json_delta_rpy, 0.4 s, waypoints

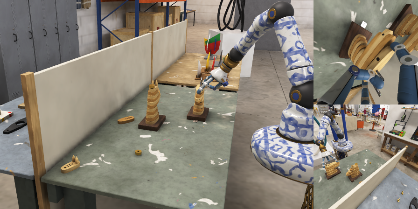R 471 -334 151, 54 0 -84, 84 0 54, 102, tips 0 28 100, 67 33 148, -66 35 148. Base. Camera 310 1185 627, 26 -90 -35, -96 -28 3

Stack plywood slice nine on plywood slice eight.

{"arm": {"position": {"x": 0.2, "y": -0.6, "z": 1.0}, "grip": 0.84, "thumb": {"thumb_x": 0.0, "thumb_y": -1.0, "thumb_z": -2.0}, "index": {"index_x": 11.8, "index_y": 7.6, "index_z": -4.7}, "middle": {"middle_x": -13.0, "middle_y": 7.6, "middle_z": -5.7}}, "base": {"forward": 0.3, "left": 0.0, "turn_left": 0.0}}
